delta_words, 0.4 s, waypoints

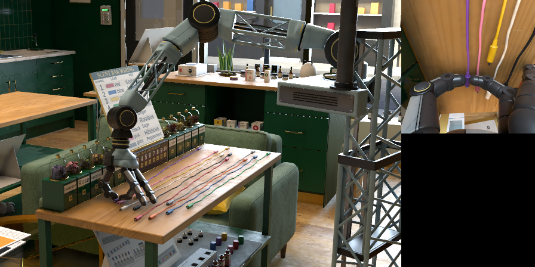R -266 683 1984, -3 98 -20, 90 -6 -43, 5, tips 0 -16 157, 30 119 162, 0 12 159, -30 117 163. Base. Camera 1569, 0 22 98, 100 -2 0

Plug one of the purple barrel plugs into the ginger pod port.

R up 26 tipaway 0 close 5t500504499i500497502m500495498r500498501 B500500500
